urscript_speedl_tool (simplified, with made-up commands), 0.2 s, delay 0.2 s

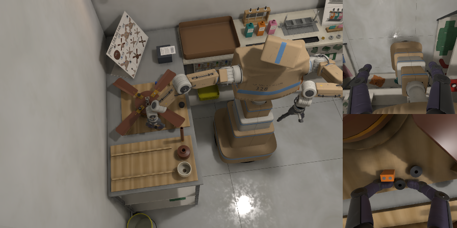R -220 1742 788, 0 100 0, 99 0 -14, 27, tips 0 -22 130, 0 22 131. L 641 1602 763, 0 100 0, -99 0 -11, 126, tips 0 75 146, 0 -74 147. Base. Camera 1754, -6 89 45, 100 7 0

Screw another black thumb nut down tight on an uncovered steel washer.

right: speedl(in_tool([0.000, 0.000, 0.000, 0.00, 0.00, 0.00]), a=5)
right: rq_move(221)
right: set_thumb([0.000, 0.011, -0.003])
right: set_index([0.000, -0.008, -0.002])
left: speedl(in_tool([0.000, 0.000, 0.000, 0.00, 0.00, 0.00]), a=5)
left: rq_move(0)
left: set_thumb([0.000, 0.000, 0.000])
left: set_index([0.000, 0.000, 0.000])
set_base([0.000, 0.000, 0.00])
